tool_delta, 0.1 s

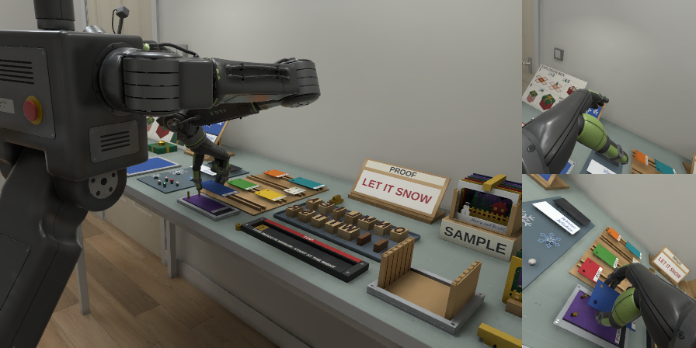R -125 351 1042, 1 100 1, 72 -1 70, 52, tips 16 12 125, 24 79 126, 6 79 126, -10 42 57, -22 41 53. L -262 55 1263, 85 51 8, -6 26 -96, 96, tips 15 12 123, 21 -106 124, 4 -106 125, -13 -107 122, -28 -104 102. Base. Camera 1229, 1 30 96, 100 -4 0

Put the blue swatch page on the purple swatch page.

R515478502500500500485t501508499i500496500m500497500r500500500l500500500 L500500500 B500500500
